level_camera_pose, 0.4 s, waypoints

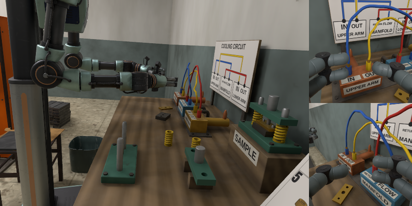R 82 162 1015, 57 8 82, 82 -1 -57, 31, tips 0 -24 130, 12 24 130, -12 23 131. L 69 164 1278, 96 8 -29, -29 6 -95, 30, tips 0 24 129, 12 -23 130, -12 -24 130. Base. Camera 339, 2 26 96, 100 -7 0
R521540504557508582582499443031t500500500i500500500m500500500 L517541569596508471471506405030t500500500i500500500m500500500 B500500500

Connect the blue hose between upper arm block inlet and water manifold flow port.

R517537504557507582582499443031t500499500m500499500 L514537569596507471471506404030m500499500
